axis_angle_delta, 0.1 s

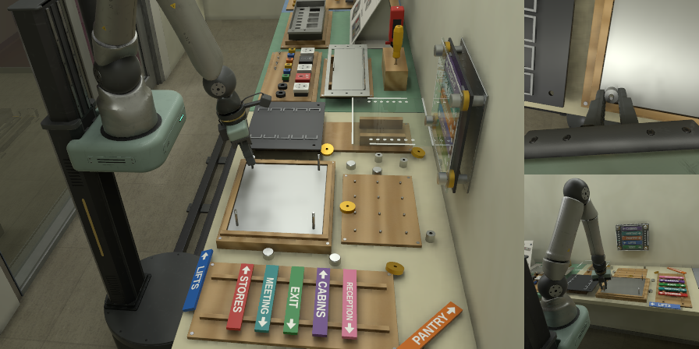R 375 -80 55, 22 6 -97, 26 -97 0, 17. Base. Camera 605 -1140 786, -15 79 -59, 99 14 -7

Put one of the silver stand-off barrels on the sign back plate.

position: 0.0 0.0 -0.2; gripper: 0.0
